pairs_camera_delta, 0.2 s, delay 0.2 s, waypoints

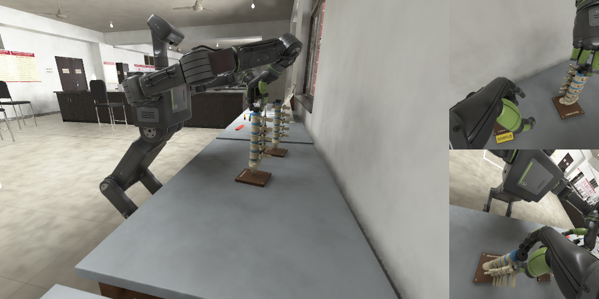R 121 -157 788, 1 95 31, -68 -22 70, 25, tips 15 28 125, 23 68 125, 7 68 125, -10 40 66, -21 39 60. L 148 -221 990, -13 99 -9, -95 -9 31, 32, tips 15 -14 124, 15 -79 125, 7 -44 74, -10 -40 66, -22 -40 59. Base. Camera 391, -1 -95 -31

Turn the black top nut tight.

R: rotation rx=+0.4 ry=+36.5 rz=+11.8 grip=-18 thumb thumb_x=+2 thumb_y=+15 thumb_z=-5 index index_x=-1 index_y=-10 index_z=-2 middle middle_x=-1 middle_y=-7 middle_z=-2 ring ring_x=+0 ring_y=+1 ring_z=-5 little little_x=+1 little_y=+1 little_z=-5 | L: position x=+0 y=+0 z=+0 grip=+1 thumb thumb_x=+0 thumb_y=+0 thumb_z=+1 index index_x=+0 index_y=+0 index_z=+0 middle middle_x=+0 middle_y=+0 middle_z=+0 ring ring_x=+0 ring_y=+0 ring_z=+0 little little_x=+0 little_y=+0 little_z=+0 | base forward=+0 left=-1 turn_left=+0.0
